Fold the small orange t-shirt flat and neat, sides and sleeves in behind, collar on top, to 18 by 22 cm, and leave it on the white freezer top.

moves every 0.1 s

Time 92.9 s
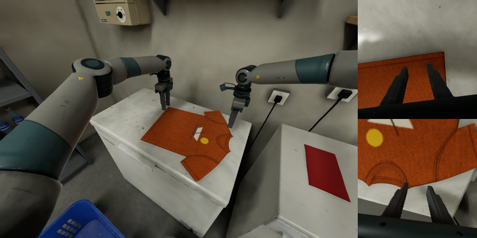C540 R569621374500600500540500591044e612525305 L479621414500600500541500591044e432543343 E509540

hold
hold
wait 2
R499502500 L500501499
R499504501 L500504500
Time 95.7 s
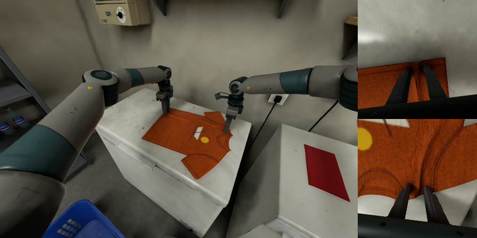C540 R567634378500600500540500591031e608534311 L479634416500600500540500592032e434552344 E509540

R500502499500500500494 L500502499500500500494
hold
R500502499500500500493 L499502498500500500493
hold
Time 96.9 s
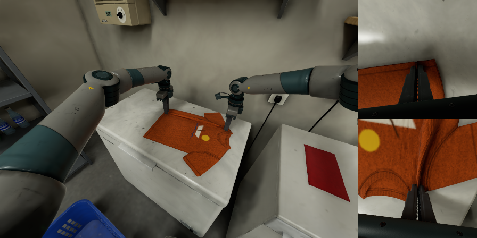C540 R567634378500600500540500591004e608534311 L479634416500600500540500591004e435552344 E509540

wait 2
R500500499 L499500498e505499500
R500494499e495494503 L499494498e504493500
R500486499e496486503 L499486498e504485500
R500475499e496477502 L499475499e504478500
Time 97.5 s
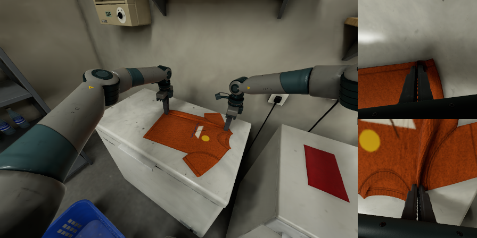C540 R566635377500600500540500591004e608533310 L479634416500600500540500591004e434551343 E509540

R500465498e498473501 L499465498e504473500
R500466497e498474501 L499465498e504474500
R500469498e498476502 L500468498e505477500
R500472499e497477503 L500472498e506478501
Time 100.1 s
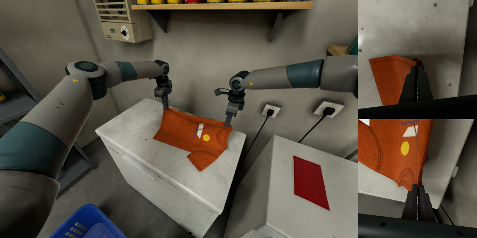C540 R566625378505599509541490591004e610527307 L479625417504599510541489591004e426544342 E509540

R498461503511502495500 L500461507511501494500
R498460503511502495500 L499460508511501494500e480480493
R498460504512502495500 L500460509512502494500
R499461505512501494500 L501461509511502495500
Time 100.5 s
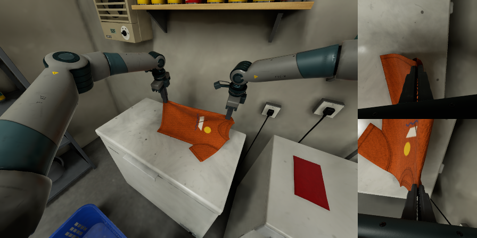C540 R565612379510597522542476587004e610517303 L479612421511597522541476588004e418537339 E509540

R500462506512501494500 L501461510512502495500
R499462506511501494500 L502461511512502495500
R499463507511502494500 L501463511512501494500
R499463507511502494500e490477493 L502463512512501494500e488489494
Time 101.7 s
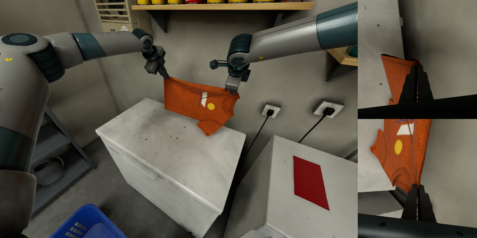C540 R565579389530578554537438569004e605499296 L481579434530578555537438569004e404526333 E509540

R502476508508501496500 L503477511508501496500
R501480507507501496500 L503480509507501496500
R501485505505501497500 L502485507506501497500
R502489504504501498500 L502489505
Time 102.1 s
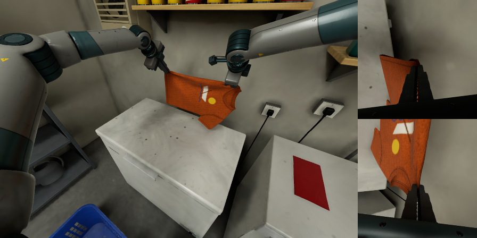C540 R566572391534572560535431563004e603497295 L482572438534572561535431563004e403526333 E509540

R502493502503500499500 L501493502
R502496500502500499500 L501495500501500499500
hold
hold
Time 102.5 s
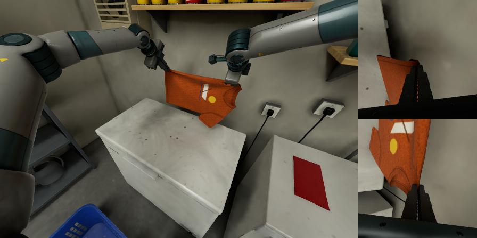C540 R566571392535571562534429562004e602496295 L482570439535571562534429562004e403526332 E509540

hold
hold
hold
L501499498
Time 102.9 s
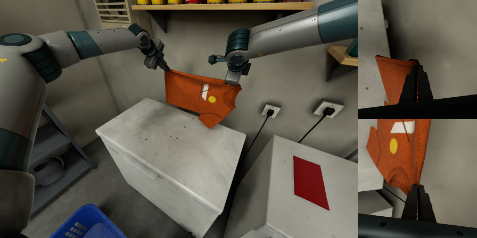C540 R566571392535570562534429562004e602496295 L482570439535571562534429562004e403526332 E509540

R501499498 L502499498
hold
hold
hold
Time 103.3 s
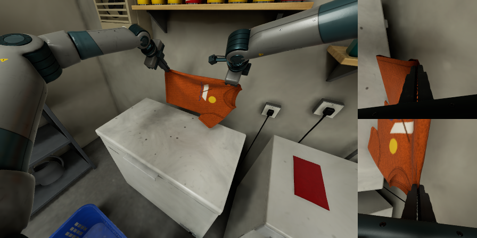C540 R566571392535571562534429562004e603496295 L483571439535571562534429562004e403526332 E509540

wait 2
R499501496 L499500497
R498504494 L498503494
R496507490 L496507491
R495510488 L494510487
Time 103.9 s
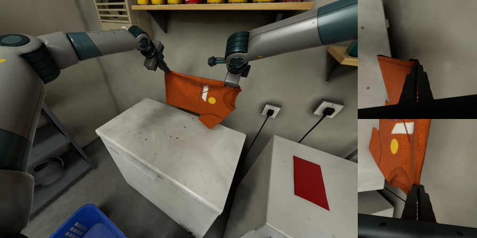C540 R565572390535570562534429562004e602496295 L482572437535571562534429562004e401527332 E509540

R492514484 L492514484e487503495
R491517481 L490517481
R489521478 L489520478
R488523476e494504506 L488522476
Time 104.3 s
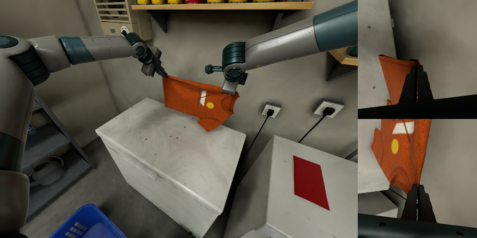C540 R562578385535570562534429562004e602497296 L479578431535570562534429562004e396527330 E509540

R487525475e493504508 L487524474
R487525474e492505509 L487525474
R487526474e492507510 L487525474
R487526474 L487526474
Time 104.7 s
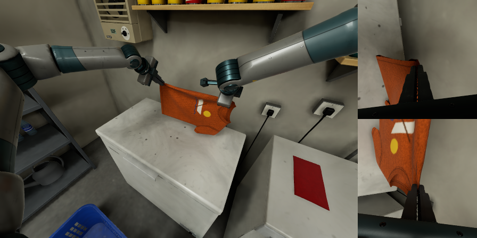C540 R558587377535570562534429562004e600498298 L475586424535570562534429562004e388530326 E509540

R487526475 L487527474
R487525475 L487526474
R487526474 L488526474
R487526474 L488525475
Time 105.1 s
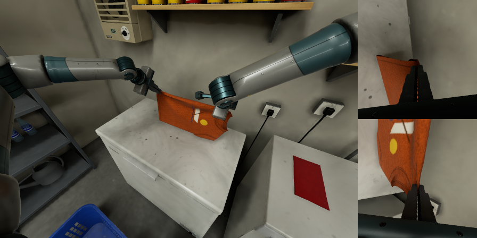C540 R553595369535570562534429562004e597501301 L470595416535570562534429562004e380534323 E509540

R488526474e487511513 L488526475
R488526475e486512514 L488526475
R488527475e484514515 L488526475
R488527475e484515515 L488526475
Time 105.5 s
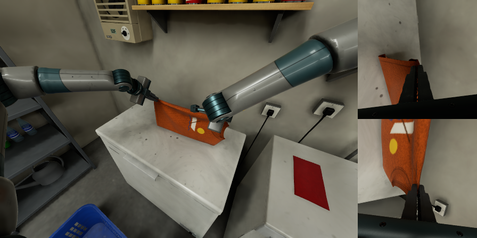C540 R549604361535570562534429562004e593505305 L466604408535570562534429562004e374539319 E509540

R488527475 L488526475
R488526476 L488526475
R488526476 L488526475e486514490
R488526476 L488526475
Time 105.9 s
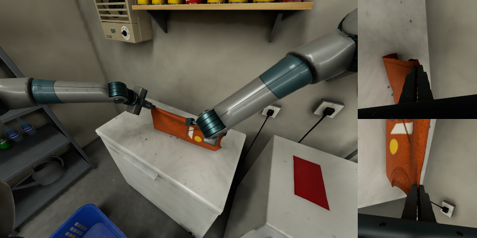C540 R545613354535570562534429562004e587510310 L462613400535570562534429562004e369544316 E509540

R488527475 L489526476
R489527476 L488527476
R489527476e479524515 L488527476
R489527476e478524514 L488527476
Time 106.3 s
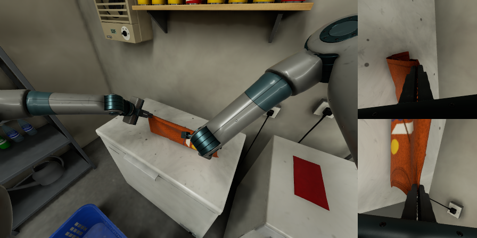C540 R541622346535570562534429562004e581518316 L458623393535570562534429562004e364550312 E509540

R488527476e476525514 L489526476
R488528475e477527514 L489526476
R488527476e476528513 L489527476
R489527477e476530512 L488527477
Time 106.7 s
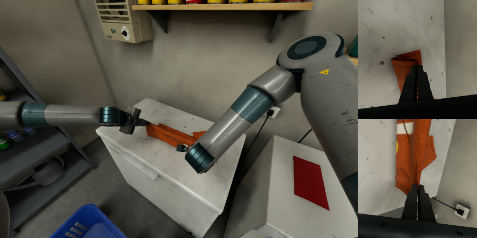C540 R537631339535571562534429562004e573526320 L454631385535571562534429562004e359555307 E509540

R489527477e476531511 L489527477
R489528476e475532510 L488527477
R489528476 L489527477
R488528477 L489527477
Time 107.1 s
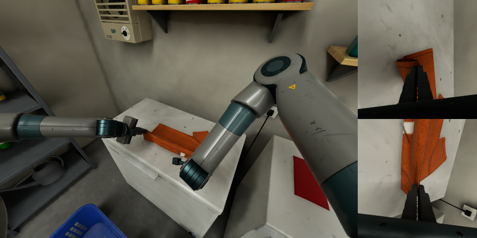C540 R533641332535570562534429562004e564536324 L450641378535570562534429562004e356561303 E509540

R488527477 L489527477
R489527477 L489527477
R490526479 L490526478
R491524481 L491523480
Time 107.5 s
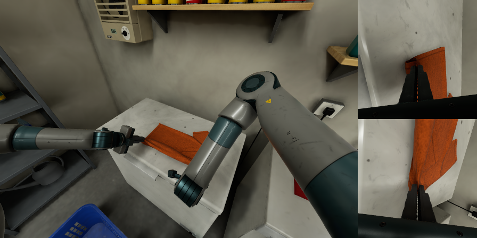C540 R529650325535570562534429562004e557548325 L446650372535570562534429562004e353566298 E509540

R492520484 L492520483
R494517486e484519500 L493516486
R496513488 L495512489
R497509491 L497509492
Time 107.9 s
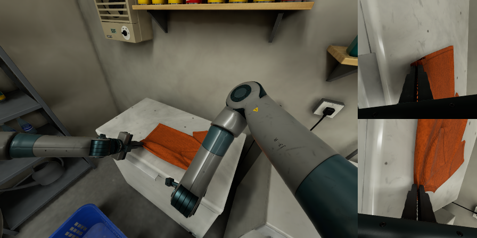C540 R527655321535570562534429562004e551555326 L444655368535570562534429562004e351569295 E509540

R498505494 Le501500501
L500502497
hold
hold
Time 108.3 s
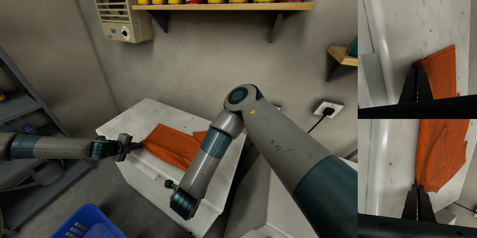C540 R527656320535571562534429562004e550557326 L443656367535571562534429562004e351570295 E509540

hold
R500499497 L499499497
R498499495 L498499495
R497499493 L497499493
R497499492500500500510 L497498492500500500511
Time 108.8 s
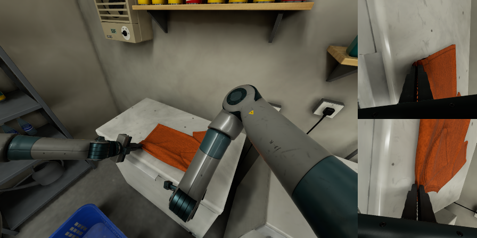C540 R526656319535571562534429562004e549557325 L443657366535571562534429562004e350569294 E509540

R498497494 L498497494
R500495496500500500509 L500495496500500501510
R500494498 L500494497
R499495497 L499496496
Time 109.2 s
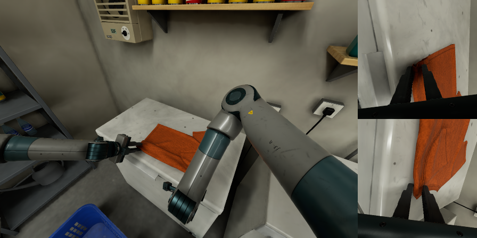C540 R525655318535571562534429562022e548557325 L442655364534571562534429562022e350569293 E509540

R497495494498500501500 L497495493499500501500
R495495489497500502500 L496494490497500502500
R494494485495500504500 L494492485495500503500
R493491483493500504500 L493490484493500504500
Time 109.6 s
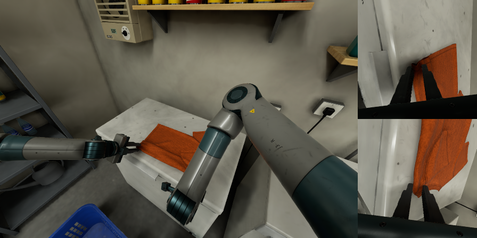C540 R524654314533574559536432564022e549556325 L440654361533574559536432564022e349567291 E509540

R493485485491500505500 L493485485491500505500
R494480488491500505500 L495480487491500505500
R496483492493500504500 L497483492493500504500
L499490494
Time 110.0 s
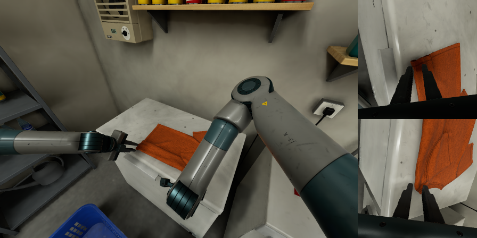C540 R521648311529580552539441570022e554551326 L438649358529580552539440570022e347562290 E509540

L500496497498500501500
hold
hold
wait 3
R502500499 L502499500
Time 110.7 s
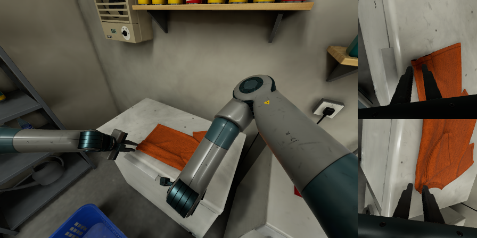C540 R521648311529581551539441571022e555550326 L438648357529581551539441571022e347561290 E509540

hold
hold
hold
hold
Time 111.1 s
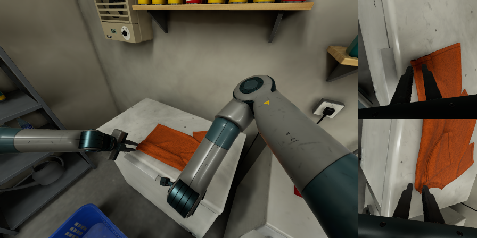C540 R522648311529581551539441571022e555550326 L438648358529581552539441571022e348561291 E509540

R501494501499500501500 L501495499499500500500
R502489503498500501503 L502491501498500501503
R504482511497500502500e524476498 L504485505497500502500
R507480518495500503500e535469496 L507482510495500503500
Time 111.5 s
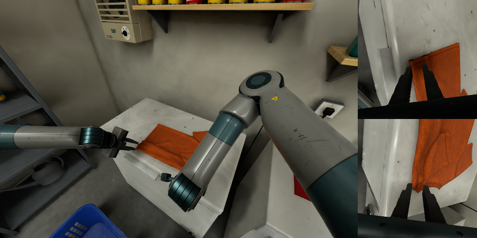C540 R522645313528582549540443572025e558547326 L439646359528582550540443572025e348560292 E509540

R509478529494500504500e547466493 L511480517494500504500
R512479539492500505505e557466489 L514480524492500504504
R514482548491500505500e563471487 L517483530491500505500
R515484554491500506503e562477485 L519485534490500506500
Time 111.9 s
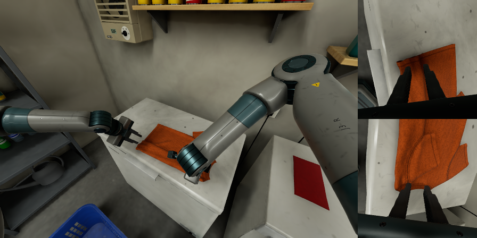C540 R526639326524588541542452577033e575536323 L443640367524588542542452577029e354555301 E509540

R516488557490500506500e555484484 L521488537490500506500
R516490558490500506503 L522490538490500506505e542479544
R516493559490500506500 L521493538490500506500e544482542
R516495559491500506503 L521494539490500506500e547486541
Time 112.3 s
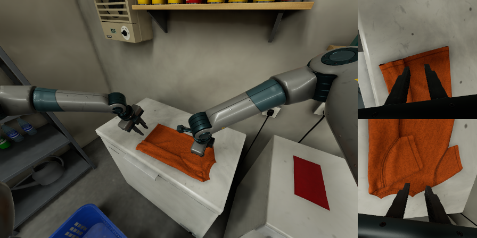C540 R530636345519593530545464582039e590531317 L450637379518593531545464582034e367547315 E509540

R516499559491500506500 L521497538490500506500e550492540
R516502559491500506503 L522500538490500506504e552496538
R516504559491500507500 L522502538491500506500e554500536
R517505559491500507500 L522505538491500505500e556504534
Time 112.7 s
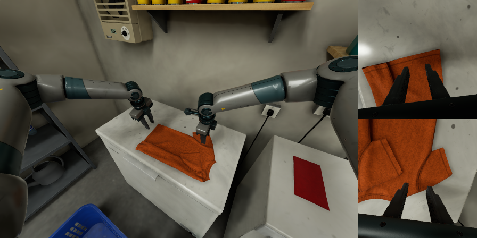C540 R535637364512597519548477585042e596535316 L456638392511597520547477585038e383545327 E509540

R517508558491500506500 L522507538491500506500
R517511557491499506500 L521510537491500506500
R515514553491499505500 L520513534491500506500
R515517549492499505500 L518516530491500505500
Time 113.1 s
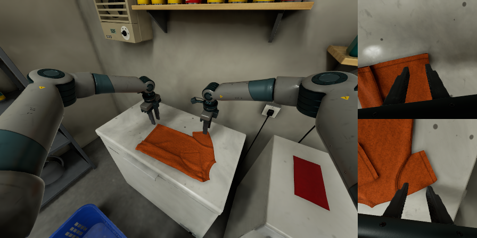C540 R541641383505600508549490587042e594545318 L463642404505600508548490587038e402549336 E509540

R512519540493500504500 L515516524493500504500
R510520531494500504500 L511516518494500503500
R507518521496500503500 L508514512496500503500
R505515513497500502500 L505511507497500502500
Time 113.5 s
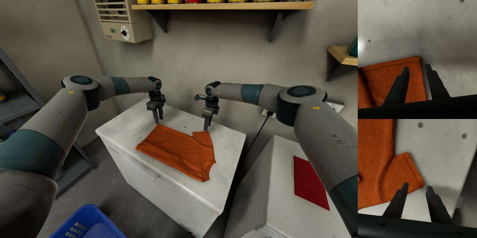C540 R544647394501600501549499587042e586555321 L466647410501600501549499587038e417556341 E509540

R503509507 L503506503
hold
L501500499
hold
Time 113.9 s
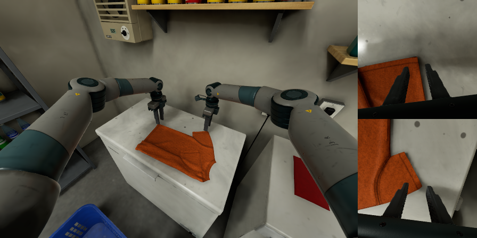C540 R544649395500600500549500587042e583559322 L467649411501600500549500587038e421558342 E509540

R500499498
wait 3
R499498498 L499498499
hold
hold
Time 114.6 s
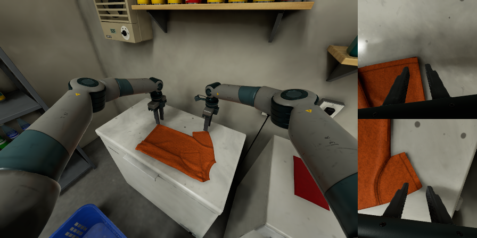C540 R544649395500600500549500587042e583558322 L467649411501600500549500587038e421558342 E509540

hold
hold
R501502498 L500502498
R501505498 L499505498
R501509498 L499509498
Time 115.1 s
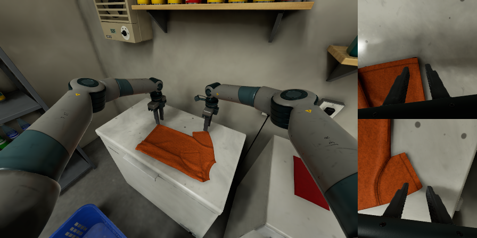C540 R544649395500600500549500587042e583559322 L467649411501600500549500587038e421558342 E509540

R501513498 L499512498
R501515498 L500515498
R501516498 L500516497e510510502
R501516498 L500516498e510510501
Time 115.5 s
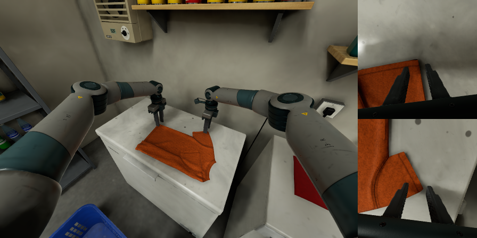C540 R544654395500600500549500587042e583562322 L466654411501600500549500587038e421561342 E509540

R501515498 L500515498e510510501
R501513498 L500513498e509512501
R501510498 L500510498e508512501
R501506499 L500506498
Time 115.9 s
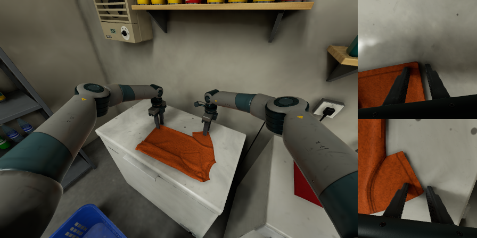C540 R544659395500600500549500587042e582565322 L466659411501600500549500587038e423563342 E509540

R501502498500500500494 L500502498500500501495
R500502498 L500502497
R500502497500500500494 L499502497500500500494
R499502496 L499502496
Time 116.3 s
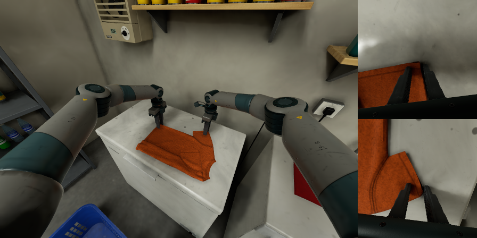C540 R544659395500600499549500587031e581565323 L466659411500600500549500587028e423563343 E509540

R499502495500500500490 L498502495500500500495
R498502494 L498502494500500500500
R498502494500500500497 L498502495500500500492
R498502494 L498502494
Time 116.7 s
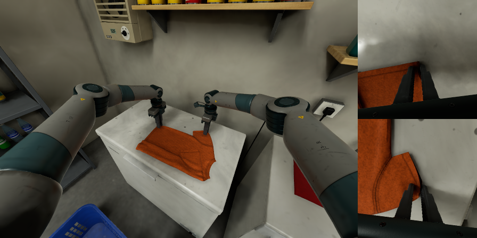C540 R544659394500600499549501587018e582565323 L466659410500600500549500587015e421563342 E509540

R498502494501500500493 L498502495500500500496
R498502494 L497502494
R498502494500500500497 L497502494500500500496
R498502494 L497502494
